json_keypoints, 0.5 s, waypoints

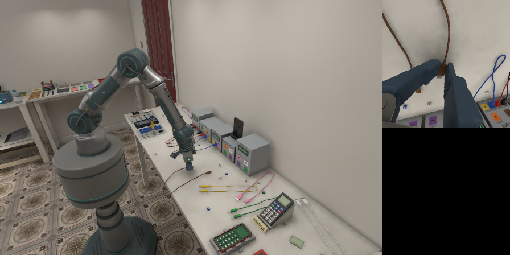R 457 -271 34, 17 21 -96, 30 92 25, 15. Base. Camera 33 -1132 776, 41 78 -47, 87 -49 -5
{"arm": {"points": [436.4, -295.7, 150.1, 451.5, -287.1, 30.1, 462.1, -254.9, 38.8]}, "base": [0.0, 0.0, 0.000]}

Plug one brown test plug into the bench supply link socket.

{"arm": {"points": [444.5, -268.1, 195.9, 460.4, -255.7, 76.9, 468.6, -230.9, 83.6]}, "base": [0.1, -0.7, 0.000]}
